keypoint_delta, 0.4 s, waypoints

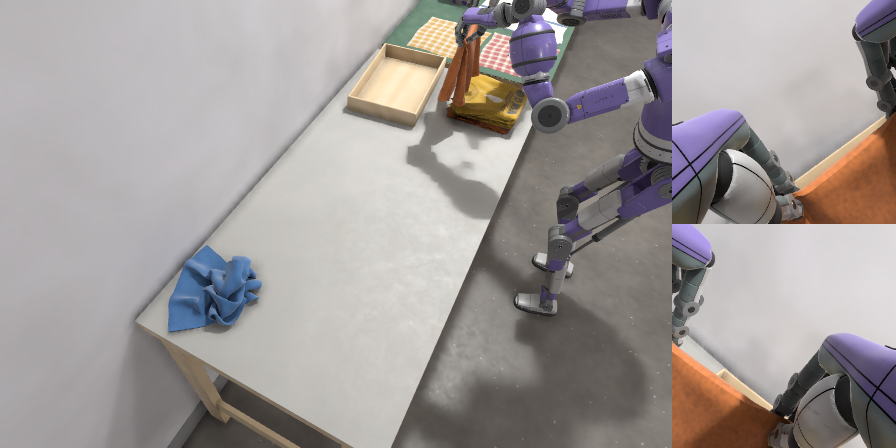R 438 759 1451, -30 95 -1, -93 -29 21, 1, tips 13 36 124, 22 52 126, 3 53 126, -13 49 123. L 386 760 1324, -20 96 21, 81 29 -51, 0, tips 18 -39 124, 21 -53 126, 7 -52 126, -13 -47 121. Base. Camera 1091, 0 78 63, 100 0 0

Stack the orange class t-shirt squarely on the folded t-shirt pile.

R499500499497499502505501500t509544473i497471484m503484491r500499499 L500500499499500501499500501t504457474i497530484m498514492r500500500 B474472469
